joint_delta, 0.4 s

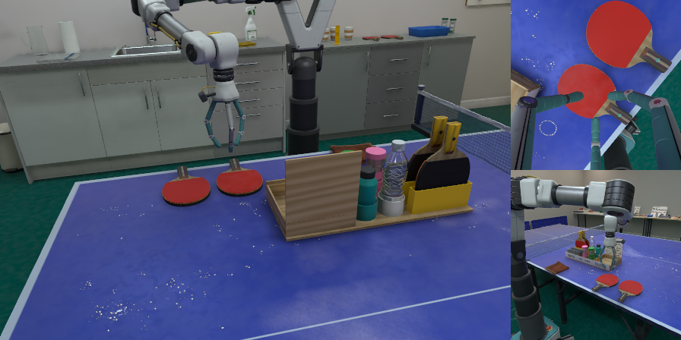R joints 84 76 -106 105 -98 69 26, 416 -380 133, 1 -1 -100, -100 -7 -1, 48, tips 0 -31 199, 26 15 200, -26 15 200. Torso joints 449. Base. Camera 1500 -492 576, -88 16 -44, 19 98 -4

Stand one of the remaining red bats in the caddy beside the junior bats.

R454601489501491440609499t500500500i500500500m500500500
